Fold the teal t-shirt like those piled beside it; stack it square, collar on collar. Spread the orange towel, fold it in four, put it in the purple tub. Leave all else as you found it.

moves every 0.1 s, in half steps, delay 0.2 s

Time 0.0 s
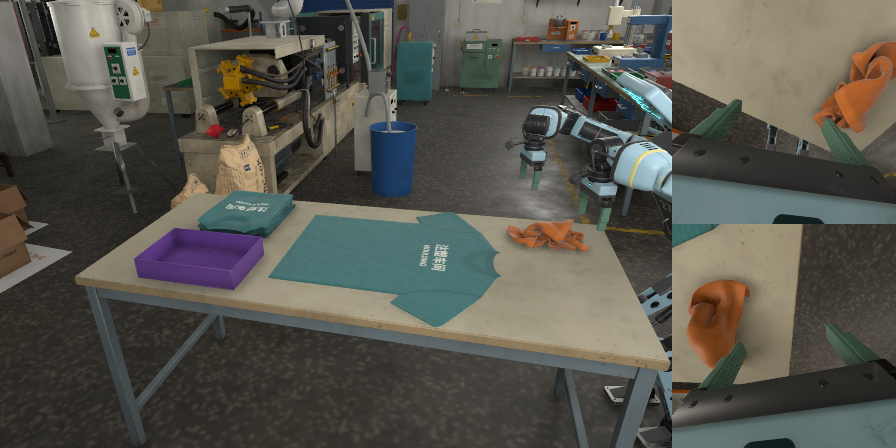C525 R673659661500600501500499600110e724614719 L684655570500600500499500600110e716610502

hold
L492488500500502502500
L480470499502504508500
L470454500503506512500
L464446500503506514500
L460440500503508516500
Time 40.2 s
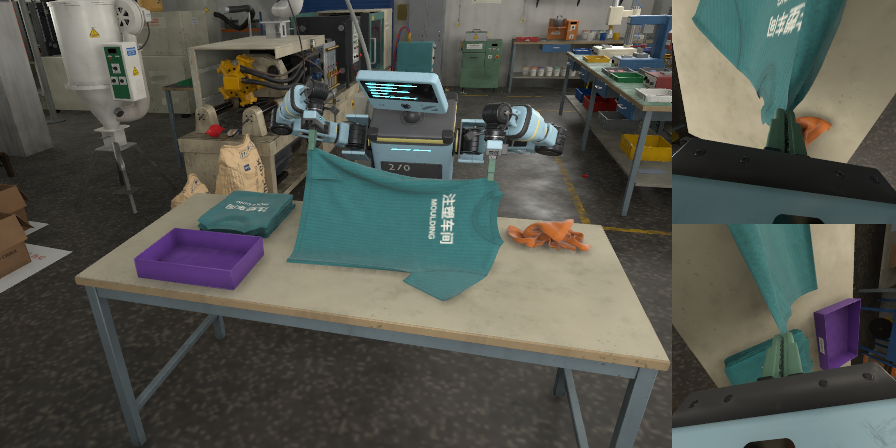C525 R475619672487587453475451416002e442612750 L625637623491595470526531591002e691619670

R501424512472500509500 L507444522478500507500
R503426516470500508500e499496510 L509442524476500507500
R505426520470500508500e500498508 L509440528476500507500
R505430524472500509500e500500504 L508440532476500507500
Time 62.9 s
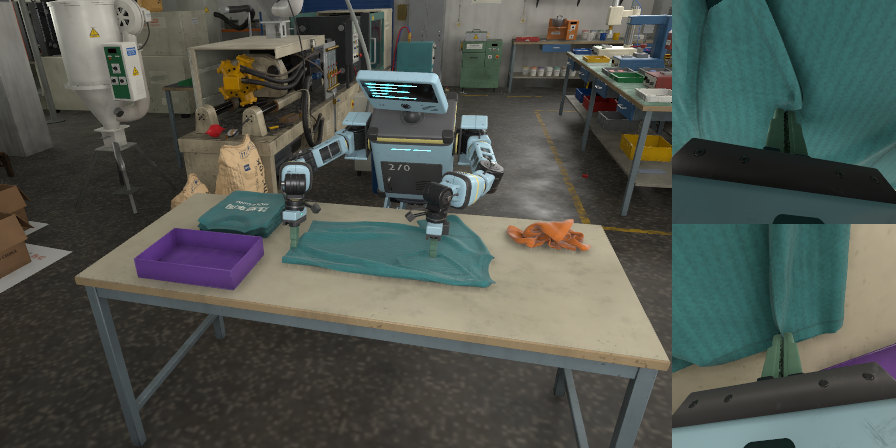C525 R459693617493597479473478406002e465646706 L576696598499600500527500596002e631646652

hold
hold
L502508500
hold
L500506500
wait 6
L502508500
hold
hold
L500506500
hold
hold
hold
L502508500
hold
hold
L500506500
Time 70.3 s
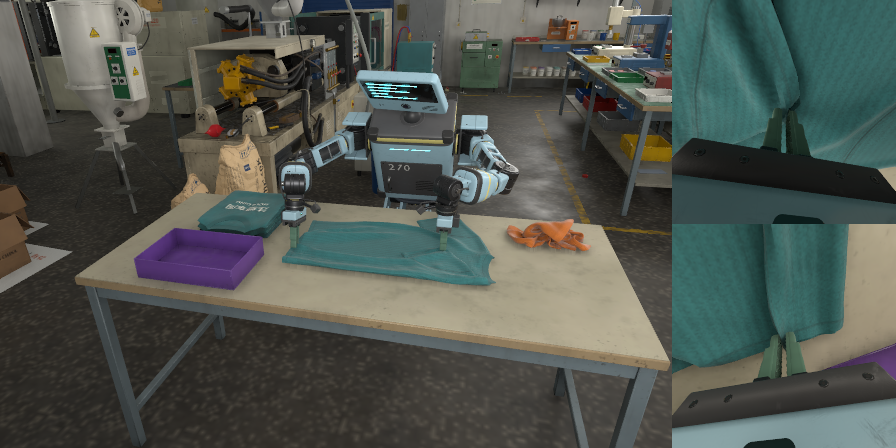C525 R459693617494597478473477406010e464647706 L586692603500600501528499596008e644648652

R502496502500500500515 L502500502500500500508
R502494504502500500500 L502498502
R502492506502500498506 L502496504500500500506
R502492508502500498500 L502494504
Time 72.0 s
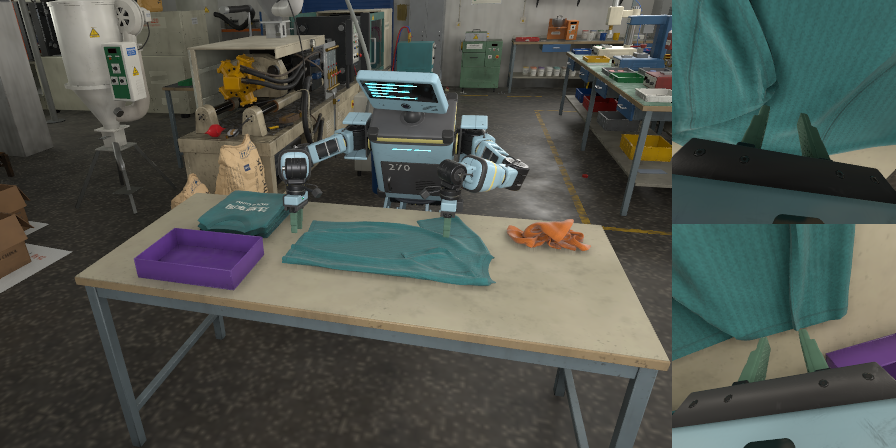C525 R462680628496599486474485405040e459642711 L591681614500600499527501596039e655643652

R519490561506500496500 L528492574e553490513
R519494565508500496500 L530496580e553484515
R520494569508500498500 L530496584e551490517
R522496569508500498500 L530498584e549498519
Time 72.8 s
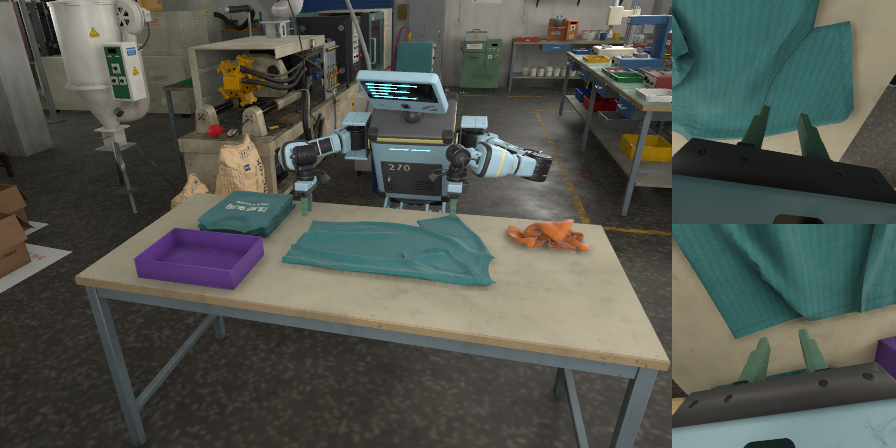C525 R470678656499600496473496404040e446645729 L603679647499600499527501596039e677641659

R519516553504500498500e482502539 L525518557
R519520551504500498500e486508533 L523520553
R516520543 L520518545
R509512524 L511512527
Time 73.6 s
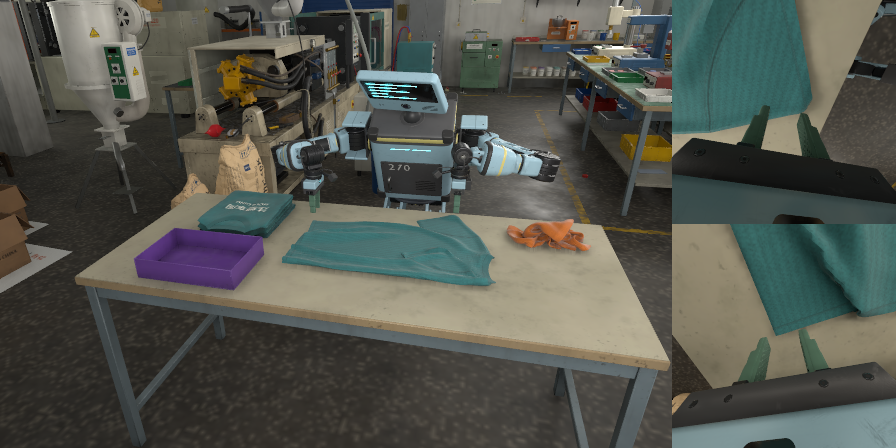C525 R476683672500600500473500404040e442646739 L610684664499600499527501596039e686643664

R504532506 L504526496502502498500
R504542508502500500500 L504536496
R502542506 L502538496
R502540504 L502538498
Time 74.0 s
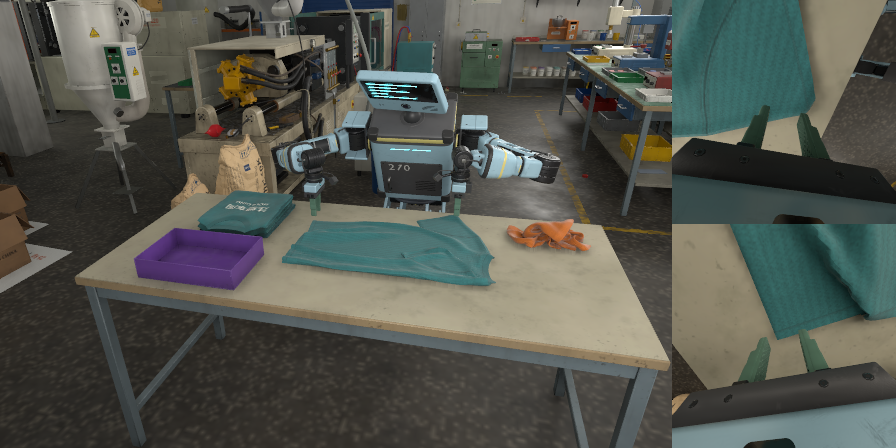C525 R476688673500600501473500404040e441648740 L611688663500600500528499596039e686645665

R502536504 L502534500
R500522502 L500522500
hold
L500500500
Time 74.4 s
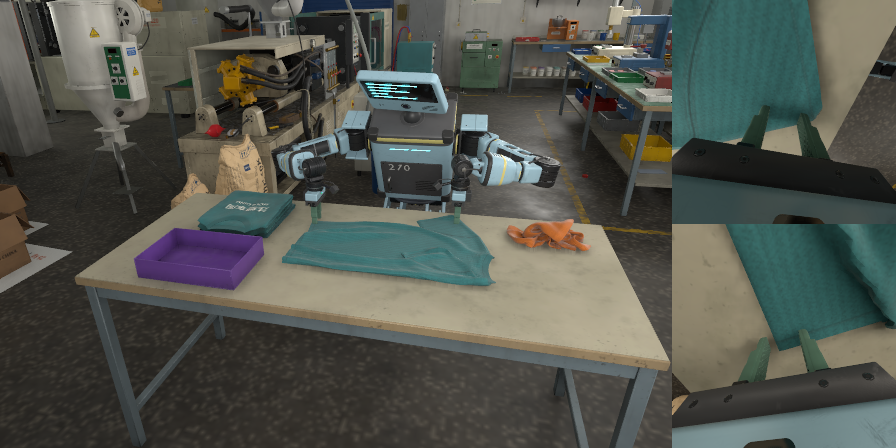C525 R477696674500600501473501404040e441651742 L611695663500600500528499596039e687649666

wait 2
R500502500 L500502500
R500506500 L500504500
R500506500 L500506500
R500506500 L500506500
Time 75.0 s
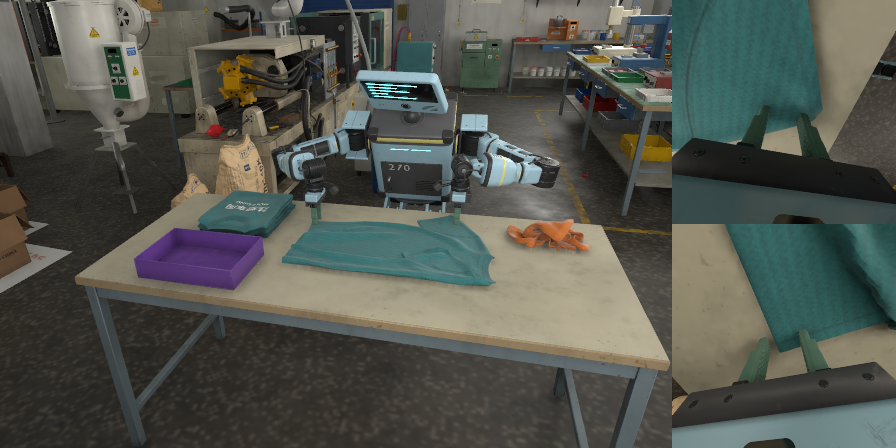C525 R477696674500600501473500404040e441651742 L611696663500600500528500596039e687649666

R500508500
hold
hold
R500506500502500498493 L500506500502500500494
hold
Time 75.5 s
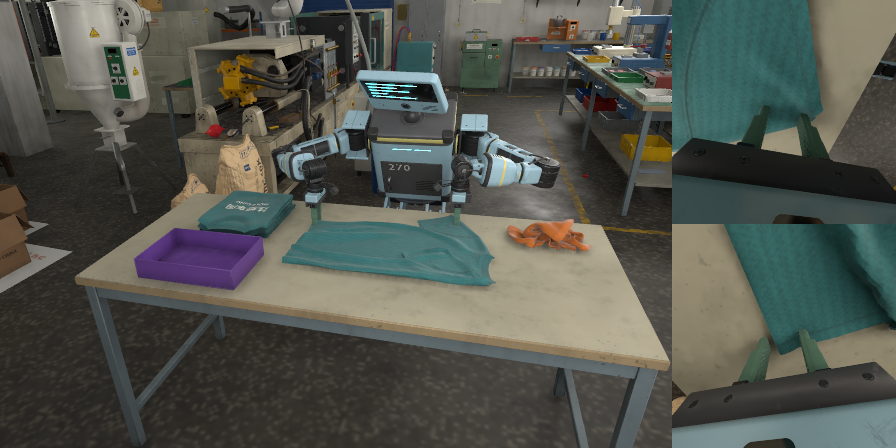C525 R477696674500600500473500404040e441651742 L611696663500600500528500596039e687649666

hold
hold
R500508502502500500493 L500504500500500500493
hold
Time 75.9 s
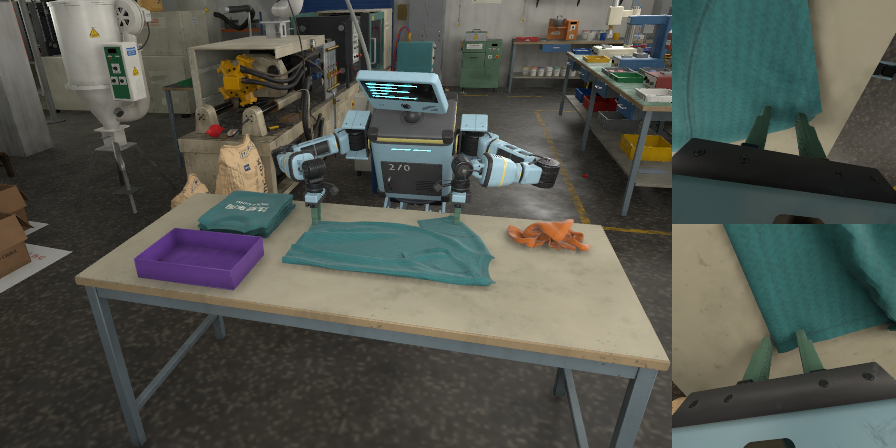C525 R477696674500600500473500404034e441651742 L611696663500600500528500596033e687649666

R502506502502500500493 L500506500500500500493
hold
R502508502502500500493 L502506502502500498493
L500504502
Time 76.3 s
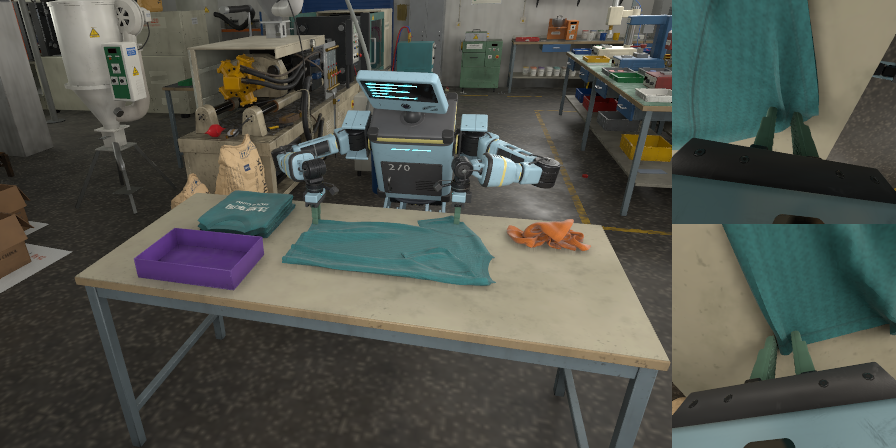C525 R477696674500600500473500404020e441651742 L611696663500600500528500596020e688649666

R500506504502500498493 L500504500500500500493
R500508504502500498493 L500506500500500500493
R500508502502500500495 L502506500502500500495
hold
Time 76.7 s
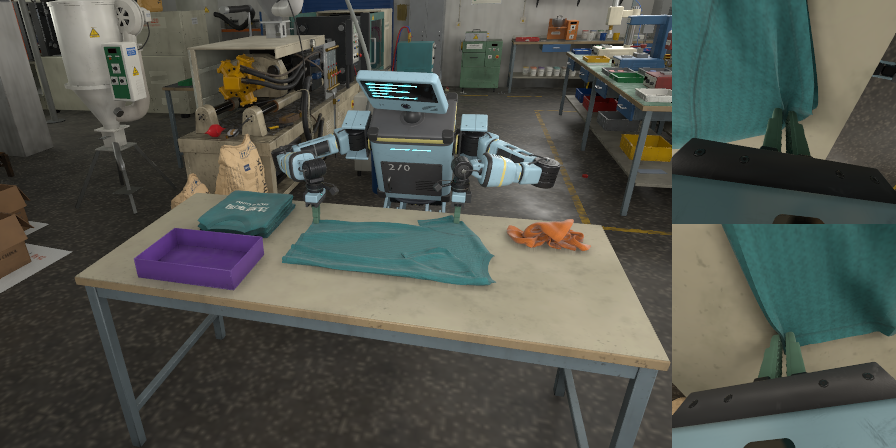C525 R477696674500600500473500404004e441651742 L611696663500600500528500596005e687649666

R500506502
hold
R500508502
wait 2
R501496518 L500494500500498498500
R502486530 L502482500
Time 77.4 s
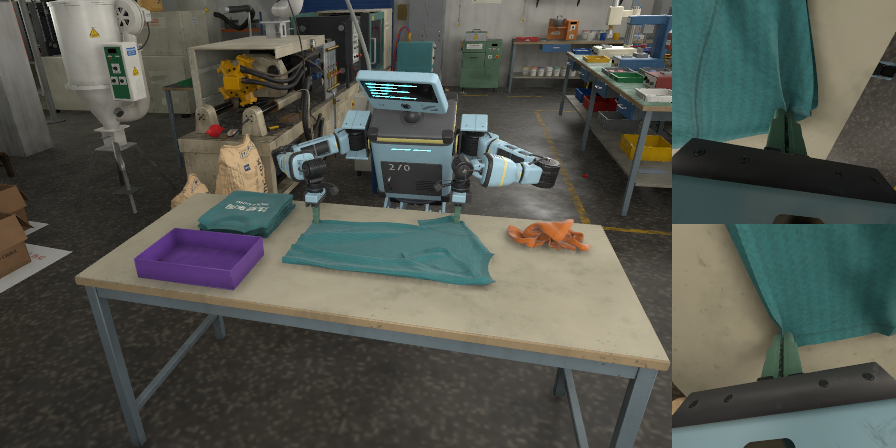C525 R477696674500600500473500404002e441651742 L611696663500600501528500596002e688649666

R501476524502502500500 L500472500
R501474510 L500468500498500500500
R500476500 L496462492
R498476494 L495456486
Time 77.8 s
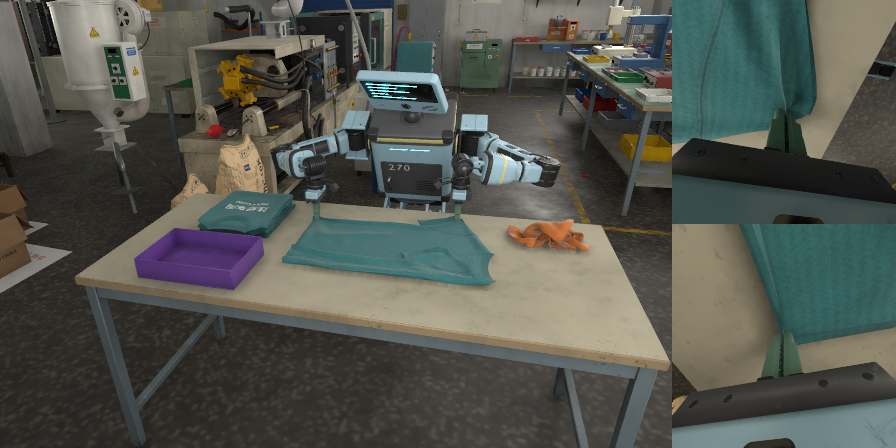C525 R477693678500600501472501404002e440650745 L611691663500600500527500596002e687647665

R497476490 L493454478
R497476488 L491452472
R495476486 L490452467
R495478484 L490452465e483462489
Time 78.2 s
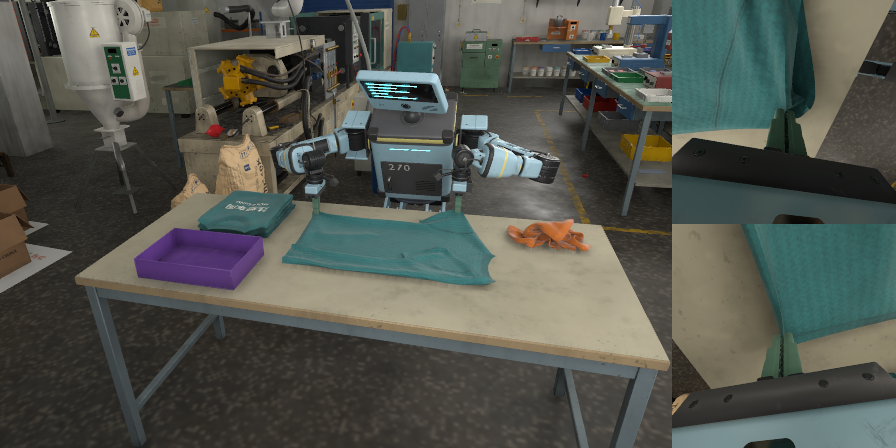C525 R477687677500600501472501404002e441648742 L610682659500600500527500596002e684643663

R495480482 L490454463e484454491
R495480482 L488456463498500500500e484464491
R493480480 L488458459496500500500e480468491
R493480476e505480482 L486458455496500502500e482460493
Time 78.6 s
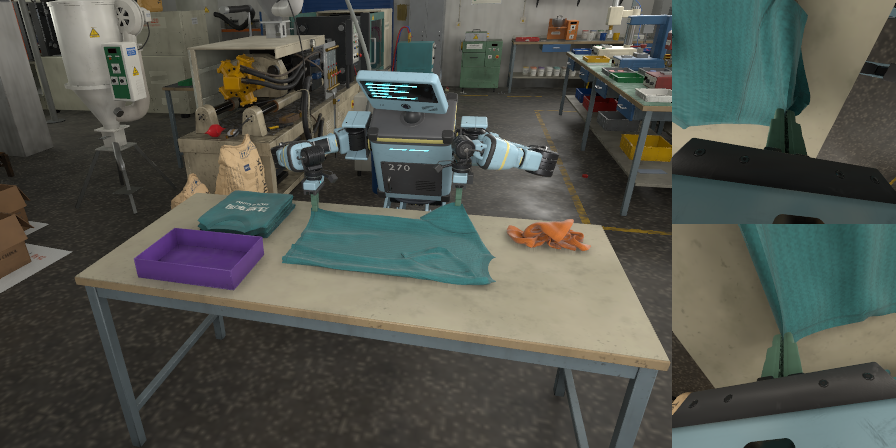C525 R475682672500600501472501404002e442647739 L607670650500600499527500596002e681635661

R491480472e505472482 L484456451496500502500e480462493
R492482470e507480480 L485458447494500502500e476470493
R492486470e509488478 L483466445e476468493
R492488470e509484478 L483474443494500502500e476468495
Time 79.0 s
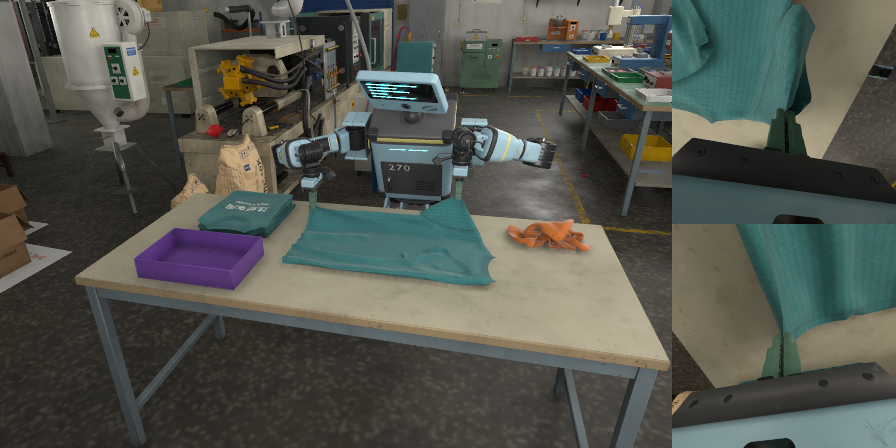C525 R474678667500600501472501404002e443643734 L605662641499600497527503596002e676627659

R492492468e509480480 L483484443494500502500e472484493
R492496470e509486480 L483494443494500502500e474494491
R490500467 L481502441494500502500
R490506467 L481508439492500502500
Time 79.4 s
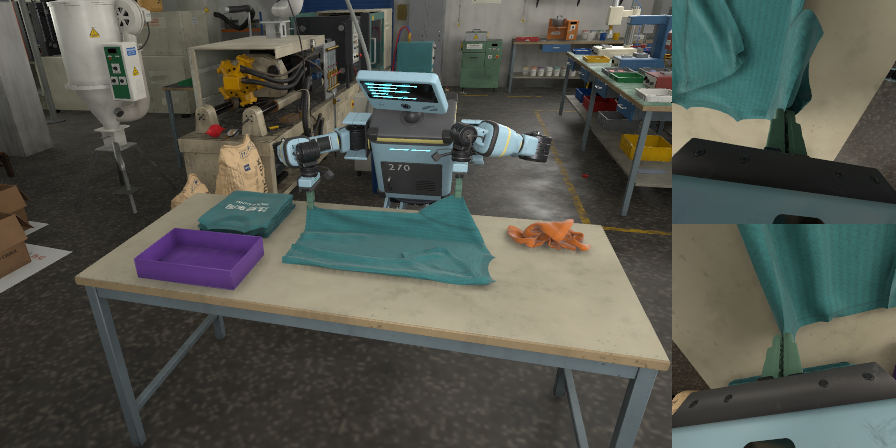C525 R472676660500600501472501404002e445639729 L601657629499600494527507596002e670623658

R490508467 L481512439492500502500
R492508470 L481516439492500504500
R492508470 L481518441492500504500
R492510470 L483520443492500502500
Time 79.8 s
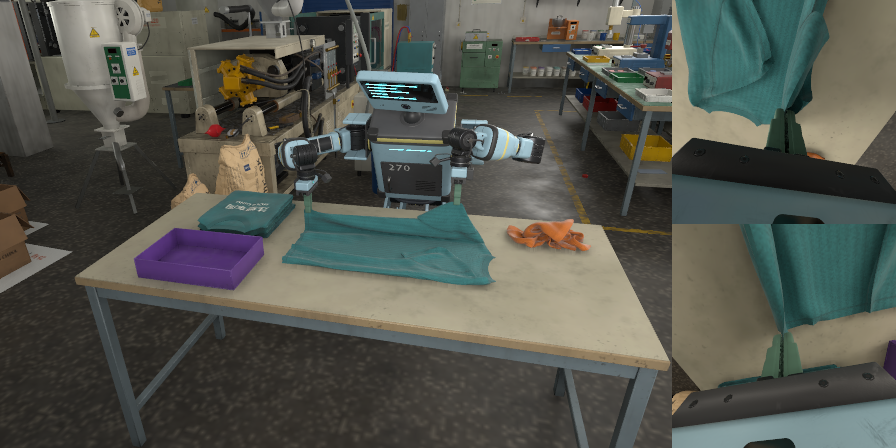C525 R470677653500600501472501404002e448640724 L597659615497599489527512596002e664624655

R491512474 L485520447492500502500e474502493
R491512476 L484520451492500504500
R495512478 L486522457492498504500
R495514480 L488528459492500502500
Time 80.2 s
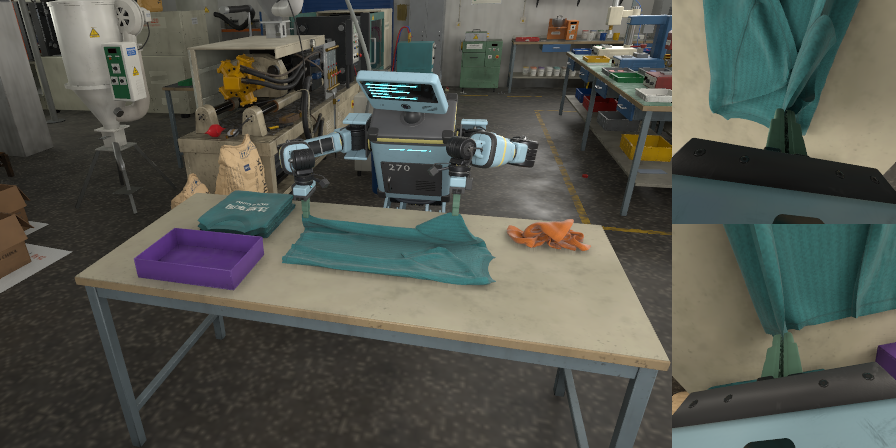C525 R468680646500600501472501404002e451640720 L593664602495598483527518595002e658625653

R495514480 L488532461492500502500
R495516482 L488534463492500504500
R495518484500500498500 L490534467492500504500
R495518486 L492534470492500502500
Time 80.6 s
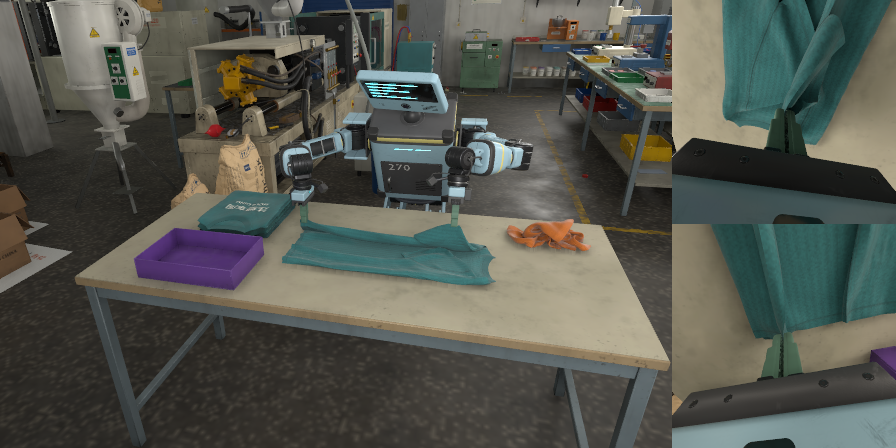C525 R467682642500600501472501404002e454641717 L591670594494597478526523594002e654629652

R495516488 L491534474492500502500
R497514488 L491532478494500502500
L497518486
R500502498 L498506496
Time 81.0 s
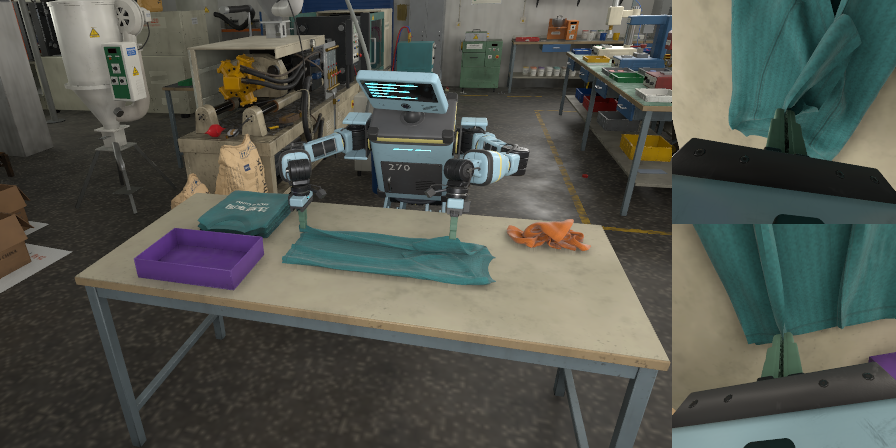C525 R466686639501600501472501404002e456642714 L589677588493596473526528592002e651633652

hold
hold
hold
hold
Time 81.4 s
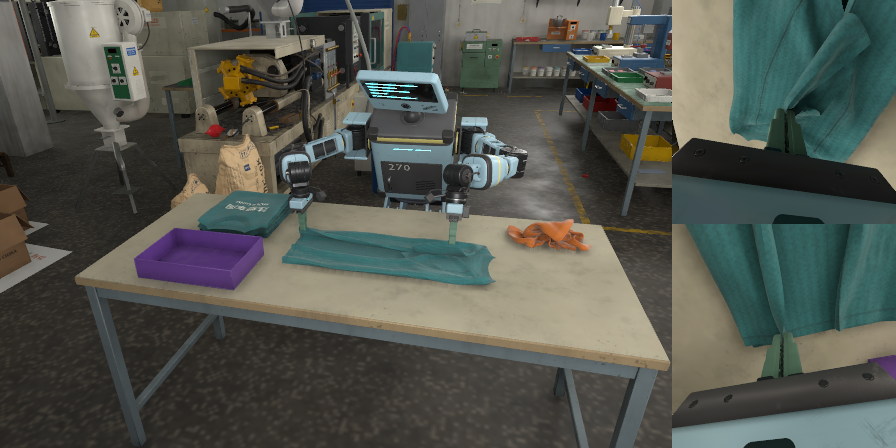C525 R466687639501600501472501404002e456642714 L589679587493596472526529592002e651634652

hold
R498502496 L498508492498500502500
R496506492 L495516482496500502500
R495510490 L493520478494500502500
R495510488498500502500 L493522478494500502500
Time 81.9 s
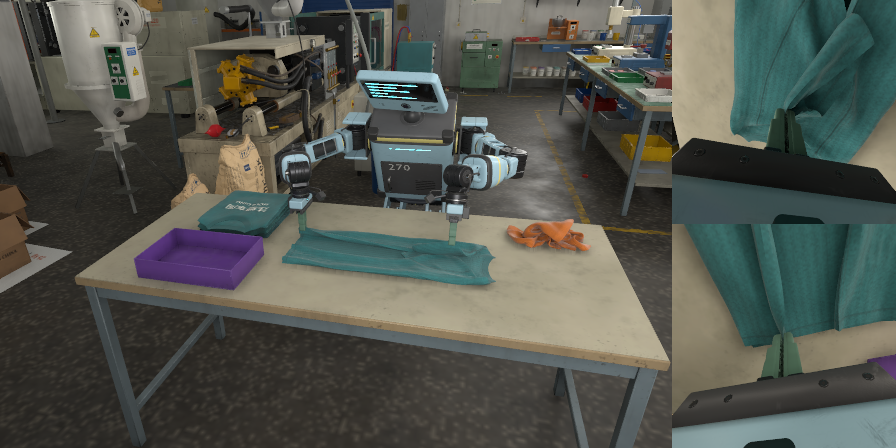C525 R466687638501600501472501404002e457642713 L588681585492595471526530592002e650635651

R495512488 L495526476494500502500
R495512490 L493526476494500502500
R495514490 L493526478494500502500
R495514490 L495526480496500502500
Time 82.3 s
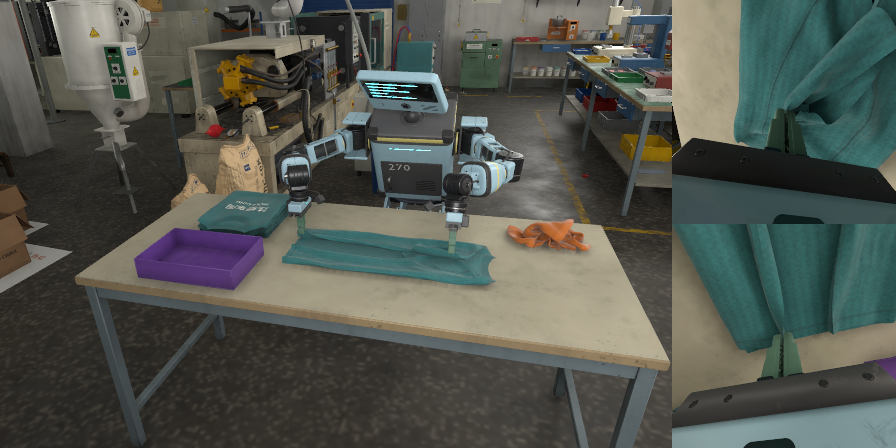C525 R464690635500600500472500404002e458643712 L587686580491594467526534590002e647638651

R496512492 L497524482496500502500
R498510494 L497518484496500502500
R498506496 L496512492
L498504498
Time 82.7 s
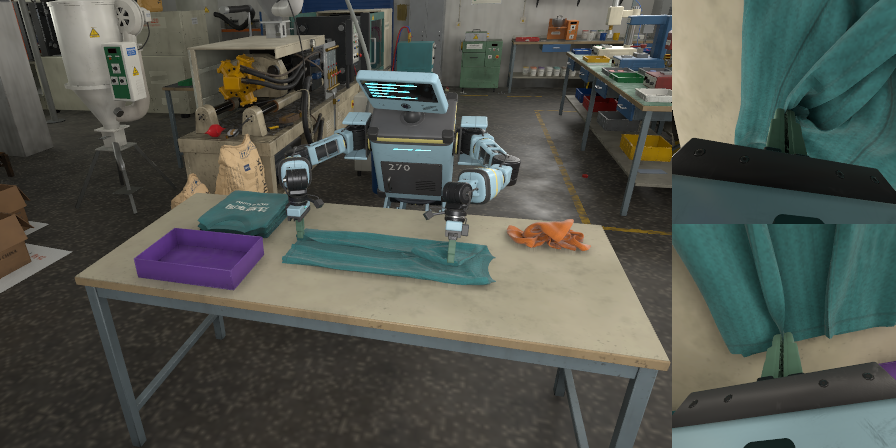C525 R464693633500600500472500404002e460644710 L586691576490593464525537589002e645641651

R500500500
hold
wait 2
R500502502 L502502502
R502504504 L502502504
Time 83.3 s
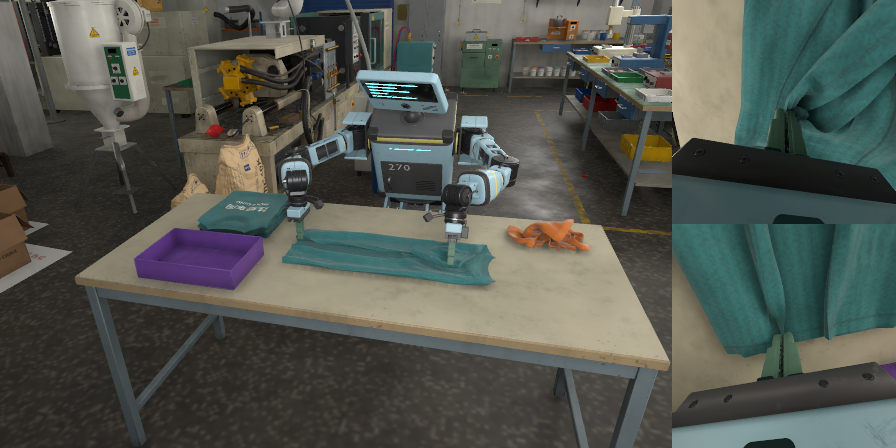C525 R463693633500600500472500404002e460644710 L586691576490593464525538589002e644641651

R502504506 L502504504
R502504504500498500510 L502502504500500500510
R502502502500498498509 L502500502500500500509
R502500500500500498519 L500498498500500500518
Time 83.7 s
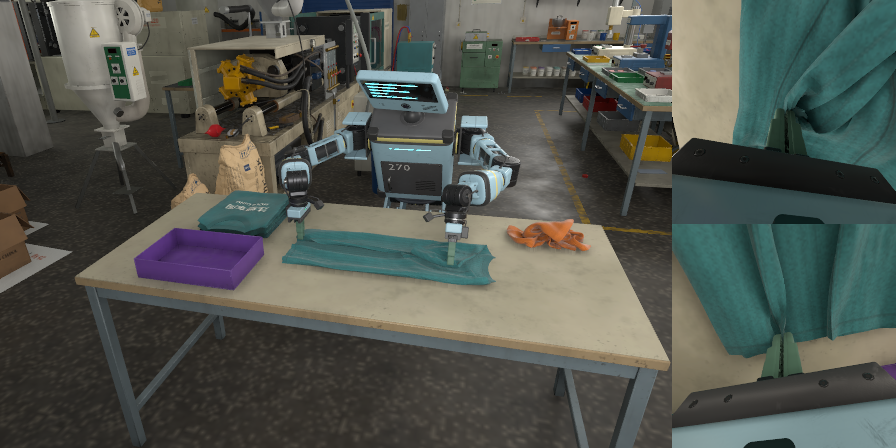C525 R464694634500600500473500404011e459645711 L586692577490593464525538589011e646641651

R500498498
R498498496500500500512 L498496498500500500514
R498496496 L498492496
R500492496500500502504 L498492494500500500504
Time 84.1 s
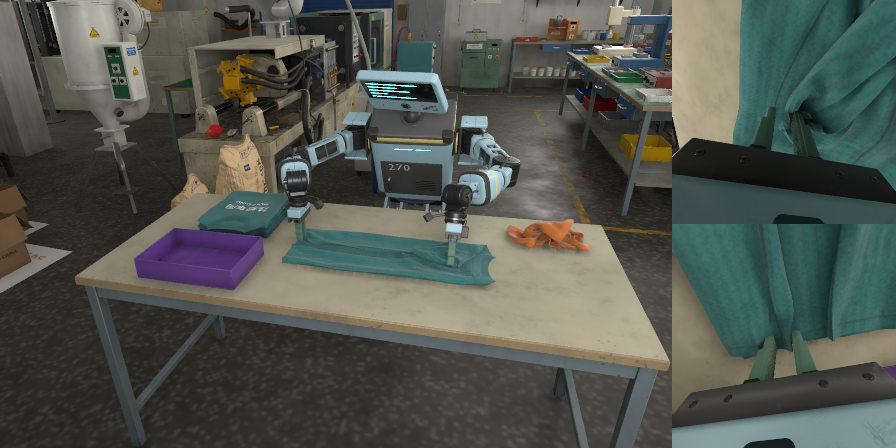C525 R464693634501600500473500404029e459645711 L586691576490593464525538589029e645641651

R498490496 L498492496
R498492496500500500500 L498492496
hold
R500498500
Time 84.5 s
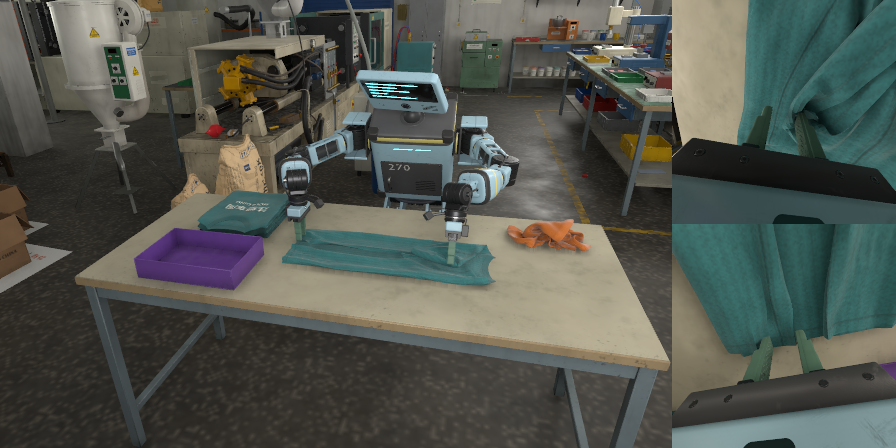C525 R463691633500600500473500404033e460644710 L586689575490593464525538589033e644640651

hold
hold
R500476502500500500508 L502474504502496500508
R502450502500500500517 L502450508504492502517
R502438504e498466500 L501442510506488502500
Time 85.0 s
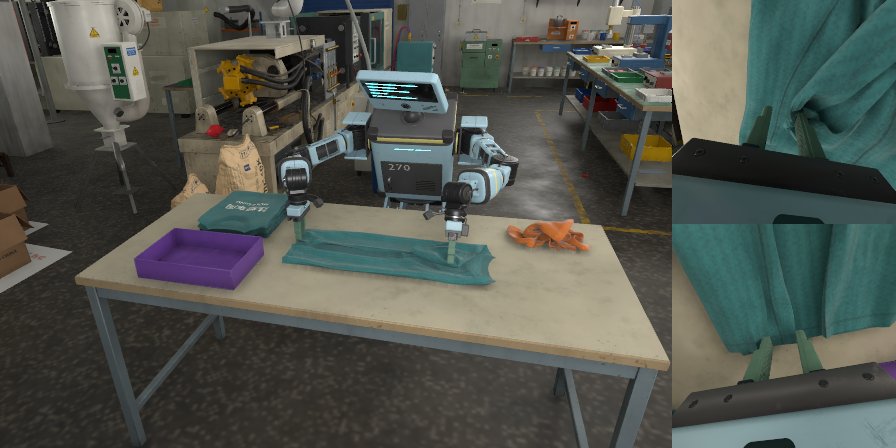C525 R463690633500600500473500404041e460643710 L586688575490593464524537590038e644639651

R502444504e498466502 L501452512506486502500
R502454504 L499462512508482502500
R502462504 L501472514508478504500
R502464504 L501474516508474504500
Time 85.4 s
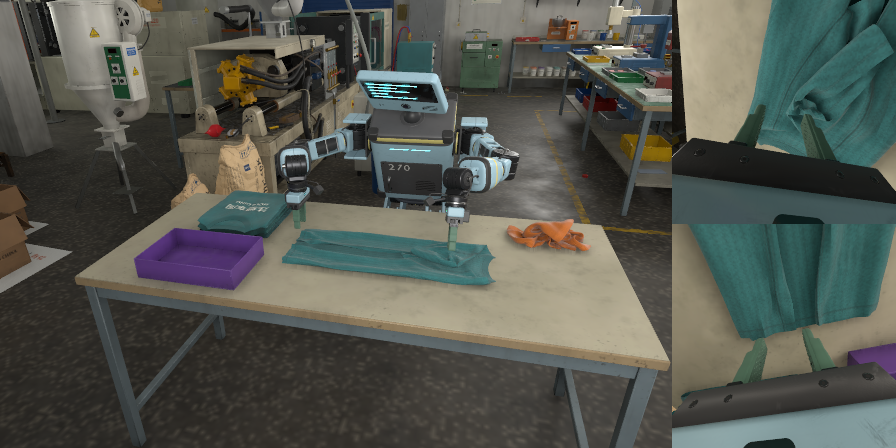C525 R464678634500600500473500404050e459637710 L586677578492594468513533593050e643634651

R504466506 L503478518510472503500e496480504
R504468506 L503480520510470505500
R502468506 L503478520510470505500
R504472506 L503482522512470505500
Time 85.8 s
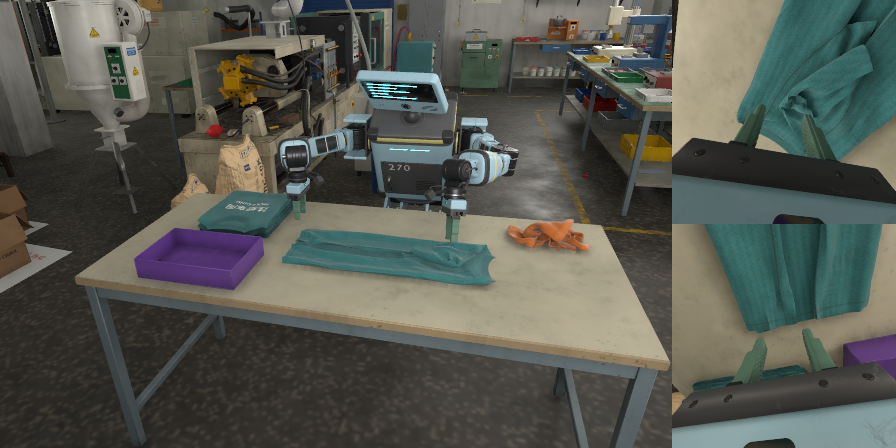C525 R464670635500600500473500404050e459633710 L586671582495596472492527596050e642630651

R504474506 L503482524512468505500
R504476506 L503484524510468505500
R506474506 L503484524510466505500
R506474508 L501488524512466505500
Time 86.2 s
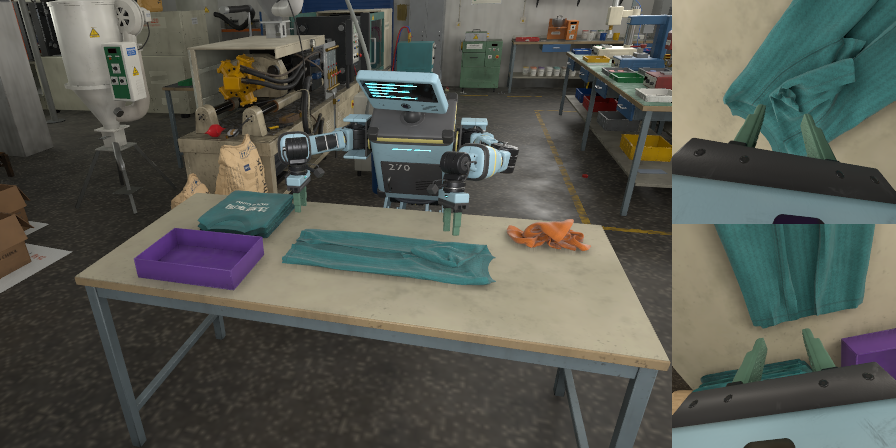C525 R465664637500600500473500404050e459631711 L587668587497598479469519593050e642629651

R506476508e498484504 L501490524512468505500
R506476506e498476506 L501490524512466505500
R506472506e498476506 L501490522512466505500
R506470508e500474506 L499492518510466505500e498498500
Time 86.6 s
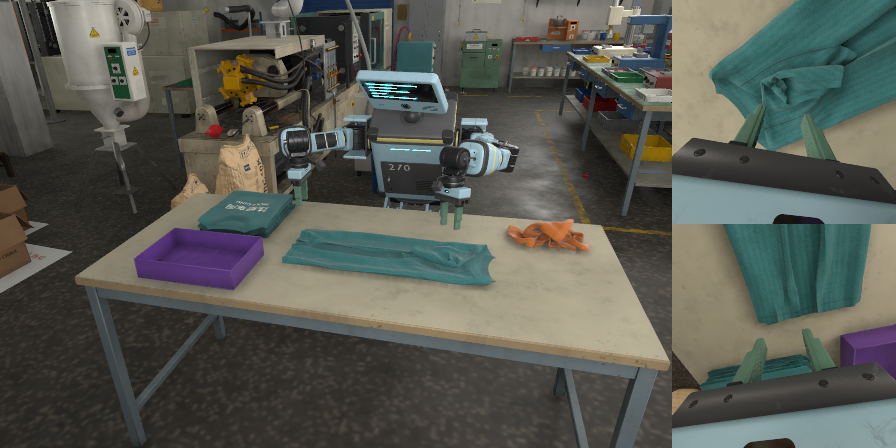C525 R466658638500600500473500404050e459627712 L587665592498599486445510583050e642628651

R506470508e500470508 L497494518510466503500e498492502
R506470508e502466506 L497496516508466502500
R506468506e504466506 L499494514504464502500
R504468508e504472504 L501498514504464500500
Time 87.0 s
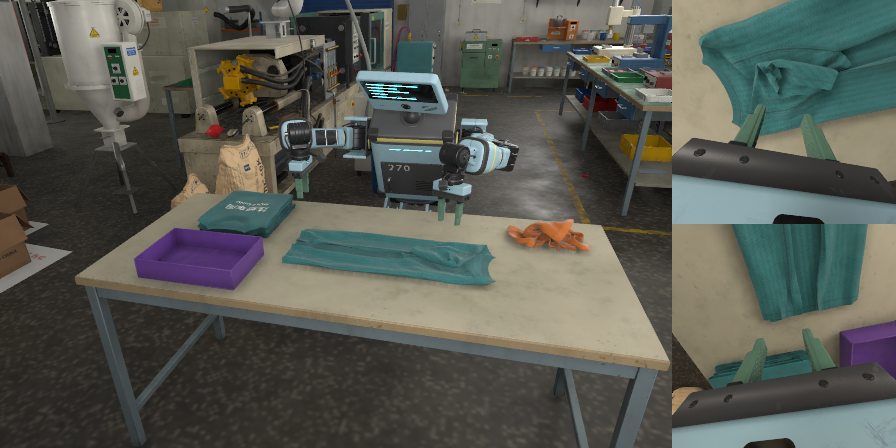C525 R468652640500600500473500404050e459620713 L587663596498600492425504566050e642627651

R506466508e504472504 L497494512504466500500
R506470508e504472504 L495494512504466500500
R506472508 L497496512504466500500
R506470508 L497498512504468500500
